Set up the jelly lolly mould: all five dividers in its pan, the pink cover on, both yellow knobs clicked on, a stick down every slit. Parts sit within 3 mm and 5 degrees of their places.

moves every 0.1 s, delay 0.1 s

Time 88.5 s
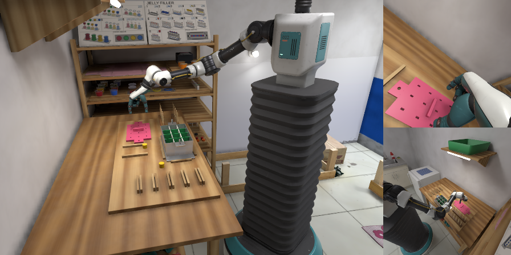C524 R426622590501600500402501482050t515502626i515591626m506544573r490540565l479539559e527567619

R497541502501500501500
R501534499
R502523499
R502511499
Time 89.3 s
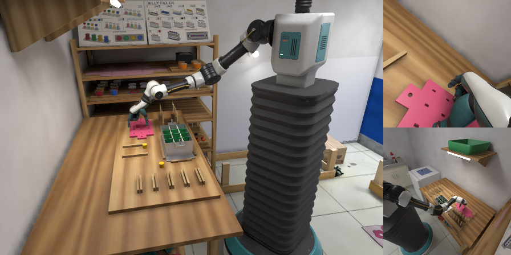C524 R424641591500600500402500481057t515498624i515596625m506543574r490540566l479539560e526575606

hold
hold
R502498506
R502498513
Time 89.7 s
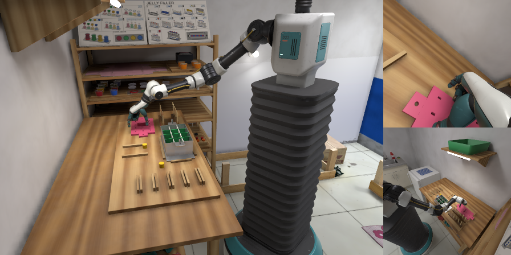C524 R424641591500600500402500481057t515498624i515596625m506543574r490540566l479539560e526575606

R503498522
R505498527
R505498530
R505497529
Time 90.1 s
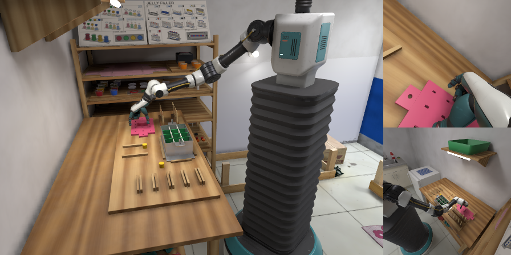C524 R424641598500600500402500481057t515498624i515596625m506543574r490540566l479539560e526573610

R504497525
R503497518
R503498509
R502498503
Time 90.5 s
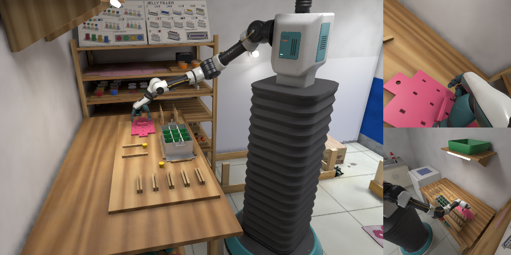C524 R425641608500600500402500481057t515498624i515596625m506543574r490540566l479539560e527570615

hold
hold
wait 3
R503498498
hold
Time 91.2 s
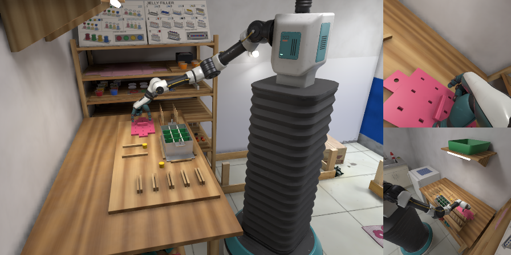C524 R425641610500600500402500481057t515498624i515596625m506543574r490540566l479539560e527569616

hold
hold
R502504501t500512500i500487500
R502510502
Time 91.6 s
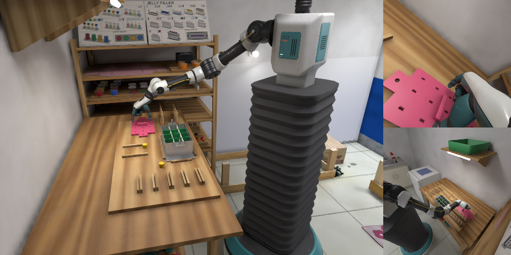C524 R425641609500600500402500481057t515498624i515596625m506543574r490540566l479539560e527570616

R503514502t500512500i500487500
R503514502t500511500
Rt500499500i500495500
R502502500t500499500i500498500
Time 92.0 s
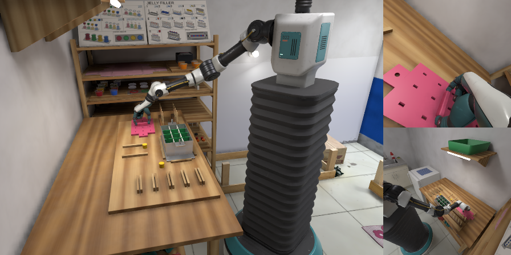C524 R426647611500600500402500481037t515510624i515582625m506543574r490540566l479539560e526571612

Rt500508500i500490500m500500499r500500499l500500499
Rt501519498i501482498m500500497r500500497l501500497
Rt501524497i502477496
Rm500500497r500500497
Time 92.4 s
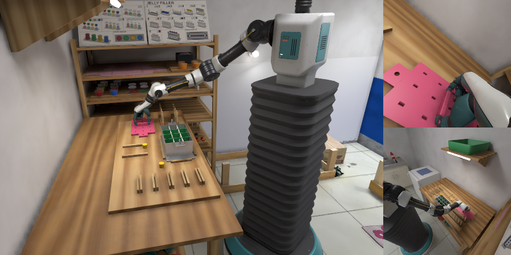C524 R426648611500600500402500481036t515510624i515580625m506543572r490540564l479539558e525571611

Rt502525496i503475495m500500497r500500497l501500497
R502497499m500500497
R502490500m500500497r500500497
R502481499i502476495m500500497r500500497l500500498
R500465498
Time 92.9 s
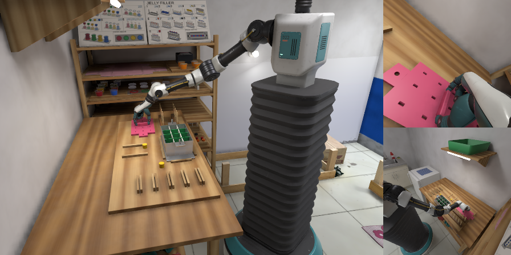C524 R426647611500600500402500481036t515511624i515580625m506544568r490540561l479539555e525571611

R498452496t501524496m500500497r500501497l500501498
R496442492
R495440488
R499446480m500501498r499501499l500501499
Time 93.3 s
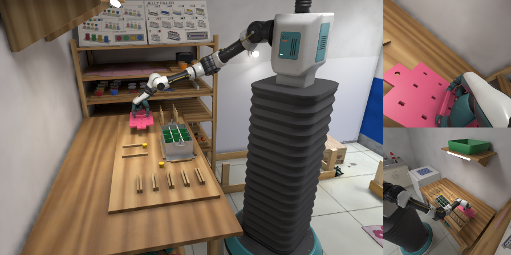C524 R424632610500600500402500481036t515511624i515580625m506544565r491541557l479540552e527564622

R506456473
R518472463
R528485458r500502499l500501499
R536495453
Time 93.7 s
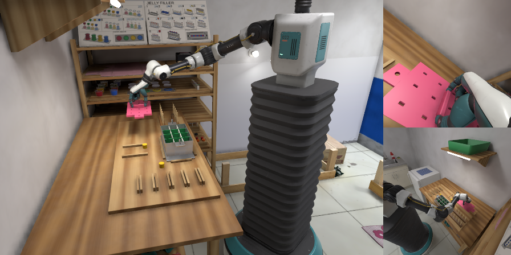C524 R426615600500600500402500481036t515511624i515580625m506545563r490541557l479541551e526553630

R538497453
R540498453
R540498454
R541498455
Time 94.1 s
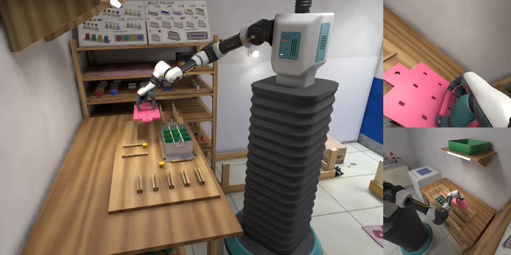C524 R440615582500600500402500481036t515511624i515580625m506545563r490543556l478542551e529552634

R543498455499499499500
R544498457
R545498458500499500500
R545499459
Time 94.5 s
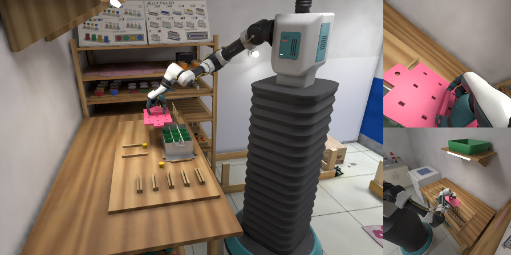C524 R456615565500600500402500481036t515511624i515580625m506545563r490543556l478542551e536566630

R546499460
R540501466
R534504472
R521509483
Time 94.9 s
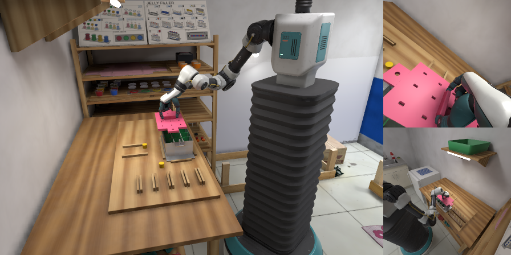C524 R473615550500600500402500481036t515511624i515580625m506545563r490543556l478542551e549588613

R511512492
R503508498
R501502499
hold
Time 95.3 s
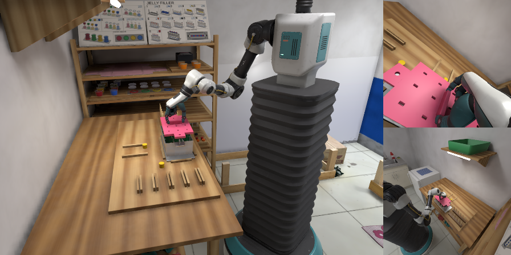C524 R479619546500600500402500481036t515511624i515580625m506545563r490543556l478542551e557595605

hold
hold
hold
R500498499
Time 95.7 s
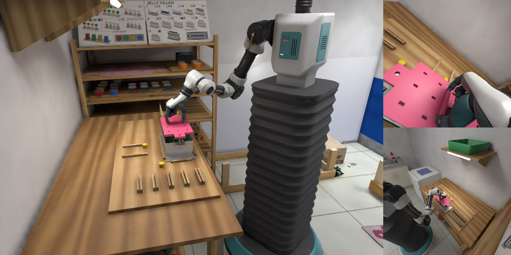C524 R479619546500600500402500480036t515511624i515580625m506545563r490543556l478542551e557596605

hold
Rt500524496
hold
hold
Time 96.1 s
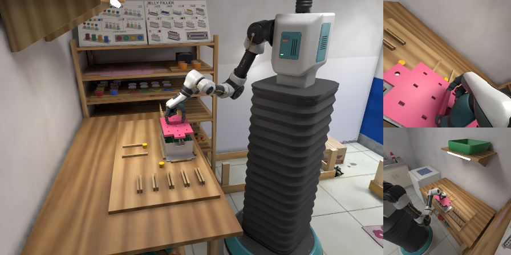C524 R479619546500600500402500480036t515511624i515580625m506545563r490543556l478542551e557595605

Rl501499502
hold
Rl501499502
Rl501498502
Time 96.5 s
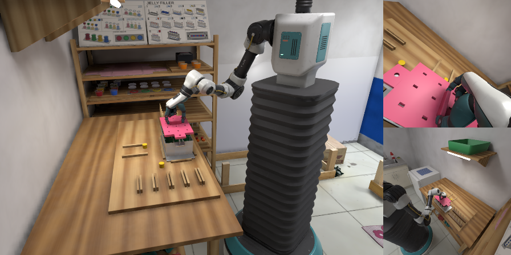C524 R479619546500600500402500480036t514511624i515580625m506545563r490543556l479541551e557595605

hold
Rt502524496
hold
hold
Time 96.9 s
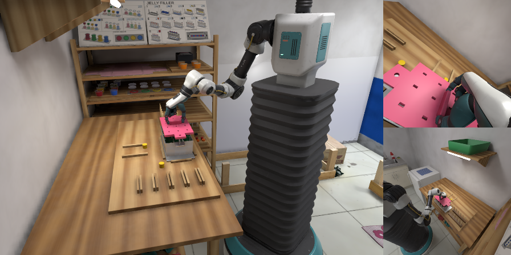C524 R479619546500600500402500480036t514511624i515580625m506545563r490543556l479539553e557595605

hold
R501499499
R500501498499500500500
R500503498
